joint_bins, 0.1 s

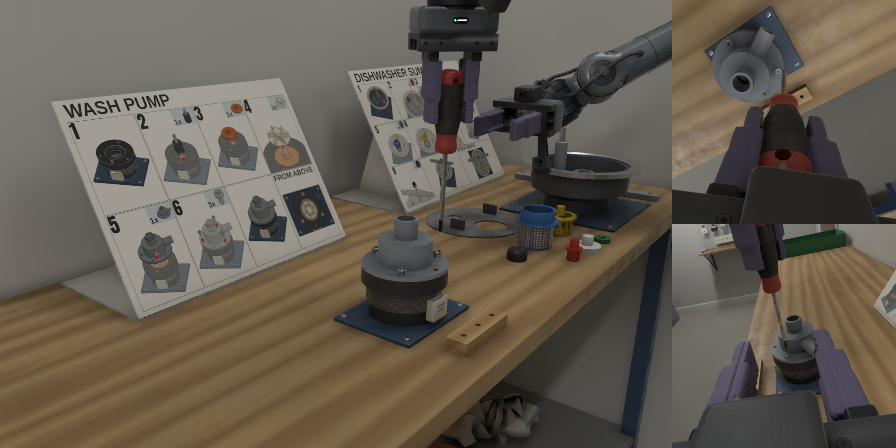R joints 54 71 -88 103 -6 56 51, 416 -186 217, 0 100 -6, 100 0 0, 46. L joints 114 7 -108 106 -70 18 147, 401 -14 259, 0 0 -100, -66 -75 0, 33. Torso joints 586. Base. Camera -4 689 374, 61 -73 -31, -77 -64 0

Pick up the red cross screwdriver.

128 128 128 128 128 128 128 124 126 131 128 130 128 125 139 0 128 128 128 128
